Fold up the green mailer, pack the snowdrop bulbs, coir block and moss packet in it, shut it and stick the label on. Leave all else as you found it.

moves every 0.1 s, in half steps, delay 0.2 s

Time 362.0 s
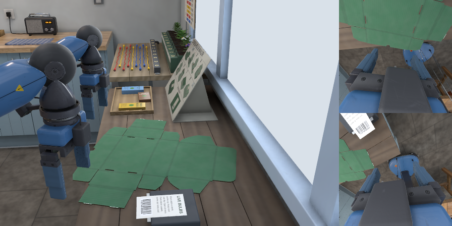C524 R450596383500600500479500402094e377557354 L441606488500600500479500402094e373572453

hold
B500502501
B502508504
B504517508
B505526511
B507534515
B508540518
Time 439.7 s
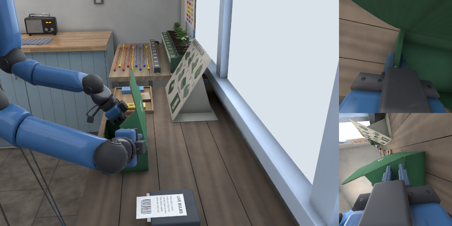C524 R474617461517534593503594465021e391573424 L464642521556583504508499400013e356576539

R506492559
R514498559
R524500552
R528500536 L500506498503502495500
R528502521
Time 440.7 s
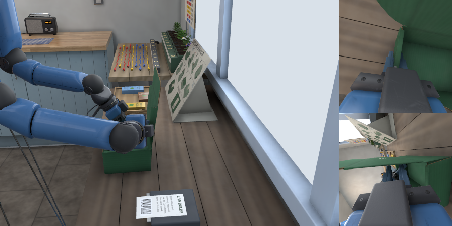C524 R479615480516534593503594466021e394572429 L464642522555583506511500401013e357576539

R458504448
R469504434
R490500425
R504496437 L500508500
R506498469
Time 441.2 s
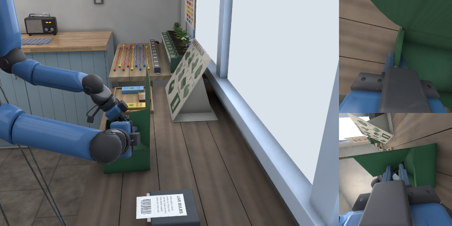C524 R470616467517534593503594465021e385574428 L464642522556583505510500400013e357576539

hold
hold
hold
hold
hold
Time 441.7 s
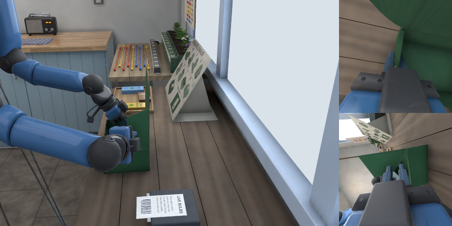C524 R471615461516534593503594465021e387574426 L464642522556583505509500400013e356576539

R498498500
hold
hold
hold
R486498498487484480540 L494504499501498496540
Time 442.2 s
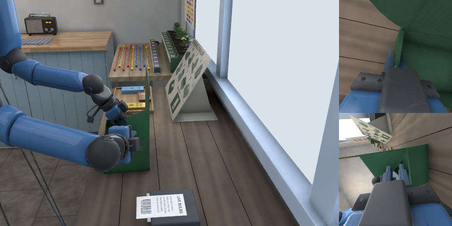C524 R471615461516534593503594465021e387574426 L464642522555583505509500400013e356576539

R474498497475470459540 L488500497501498496540
R468496496471464451540 L492496500499500496540
R466496495471464453540 L496494501501500496540
R466496495471464453540 L498490500501500496540
R468496496471464451540 L498480500500500498528
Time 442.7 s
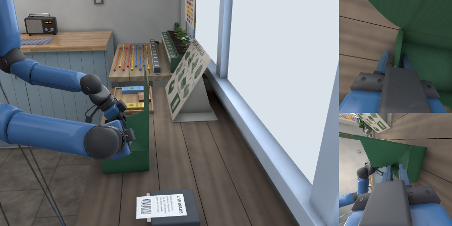C524 R465615460508546588538581454027e384575427 L463642521556583506510500401045e355576539

R470496495471464451540 L500448500
R470498495471464453526 L500414502
R470496495471464453500 L496406516500500502500
R470496495471464453500 L492418533499500506500
R473496493471464451500 L482452563499500510500
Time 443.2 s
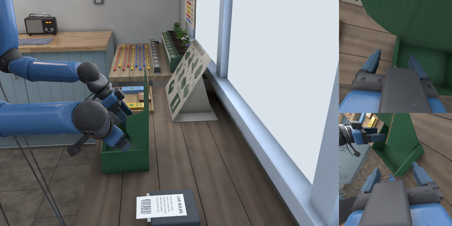C524 R457614458506566575582540458089e376576429 L463628522557582506510500401080e352576540

R473494493471464451500 L475484589498500514500
R472494495471464453500 L474500601498500514500
R474494495471464453500 L476502603500500515500
R477494494473464454500 L480502604500500516500
R479494495474466456500 L484504603500500516500
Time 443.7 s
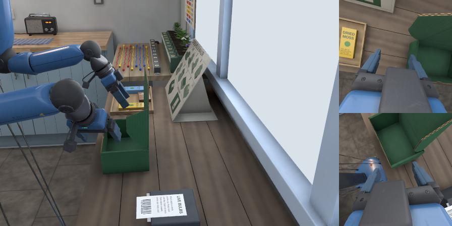C524 R449612456517579558598488487089e362576431 L457619542548588504510500400080e349576538

R486496497485480471500 L492506605500500516500
R494498499494494490500 L496506606500500516500
L499506607500500516500
L502508606500500516500
L500506605500500516500
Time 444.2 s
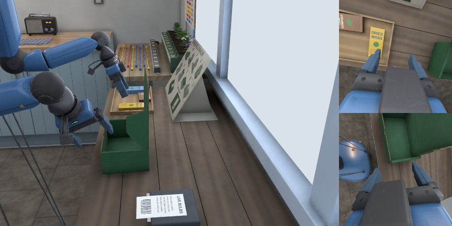C524 R445611455528582550592463509089e350574432 L453620571535594502509499400080e358576538

L498504605500500516500
L498504605500498516500
L500504605500498516500
L500504605500500516500
L498504605500500515500
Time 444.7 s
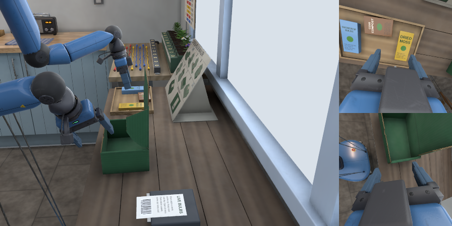C524 R445611455528582550592463509089e350574432 L453622599520598501509499400080e375574550

L498504603500500515500
L498504603502500517500
L498502605500500516500
L500502597500500515500
L499500560
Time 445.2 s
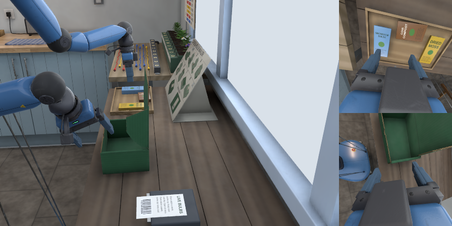C524 R445611455528582550592463509089e350574432 L452623628505600500508500400080e391564569

L499500518501500502500
hold
hold
L500498498
hold
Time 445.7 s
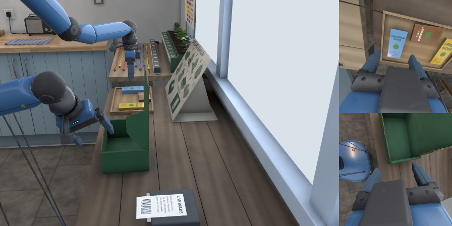C524 R445611455528582550592463509089e350574432 L452624639500600500508500400080e398555580

L502518500
L502548500
L502564499
L502560499
L502548499
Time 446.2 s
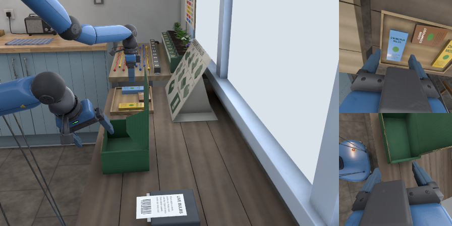C524 R445611455528582550592463509089e350574432 L452630638500600500508500400080e399555581

L500538498
L500530500
L500530500
L501522502
L500510500
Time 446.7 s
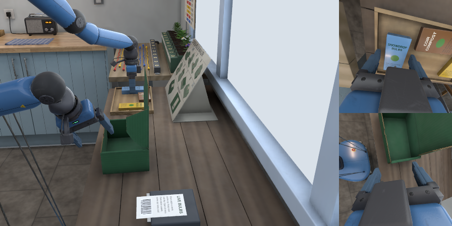C524 R445611455528582550592463509089e350574432 L453642638500600500508500400080e403549585

hold
hold
L500498500500502500500
hold
hold
